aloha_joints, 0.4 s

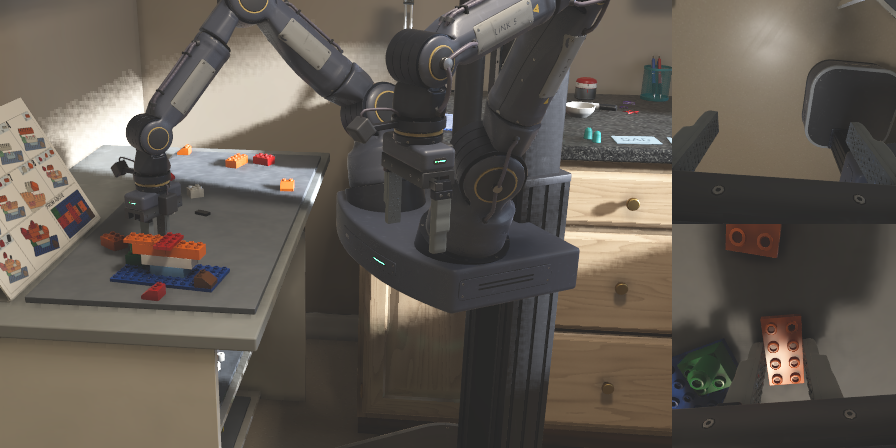R joints -5 47 -10 91 -19 43 66, 517 -211 26, 0 0 -100, -80 -60 0, 31. L joints -16 -9 -35 111 -26 72 -12, 301 391 241, 0 0 -100, 0 -100 0, 110. Torso joints 503. Base. Camera 834 1307 632, -39 -85 -34, -91 41 1
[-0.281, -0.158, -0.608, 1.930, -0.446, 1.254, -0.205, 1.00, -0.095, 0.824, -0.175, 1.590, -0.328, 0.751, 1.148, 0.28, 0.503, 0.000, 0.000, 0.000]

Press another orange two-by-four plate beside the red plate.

[-0.281, -0.160, -0.607, 1.928, -0.446, 1.259, -0.204, 1.00, -0.134, 0.727, -0.136, 1.597, -0.346, 0.861, 1.163, 0.00, 0.502, 0.000, 0.000, 0.000]
